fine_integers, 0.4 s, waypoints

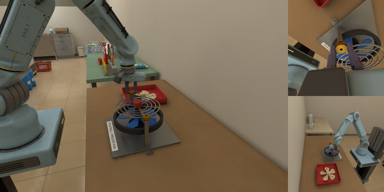R 500 58 141, 0 0 -100, 90 -43 0, 25. Base. Camera 356 -621 429, 28 87 -41, 95 -31 -2
49962,5792,14095,-26560,-16766,-94,2492,0,0,0

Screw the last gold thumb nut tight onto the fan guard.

50805,6504,14090,-31197,-3032,-27,1635,4,-13,0
